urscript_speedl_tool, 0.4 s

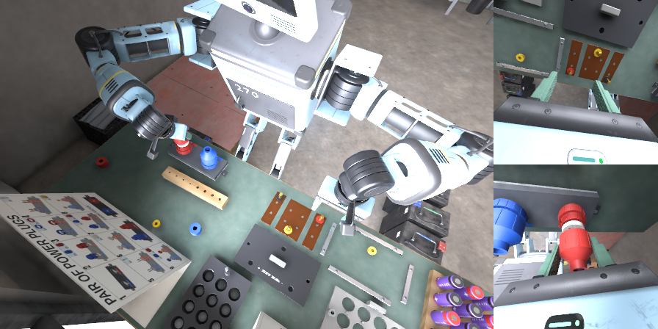R -214 646 526, 11 85 51, -98 0 20, 55. L 236 580 219, -1 100 1, -86 -1 51, 68. Base. Camera 754, 3 85 53, 100 -3 0

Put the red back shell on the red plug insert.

speedl(in_tool([0.012, 0.000, 0.019, 0.00, 0.00, 0.00]), a=5) # right
rq_move(150) # right
speedl(in_tool([0.000, 0.000, 0.000, 0.00, 0.00, 0.00]), a=5) # left
rq_move(98) # left
set_base([0.000, 0.000, 0.000])
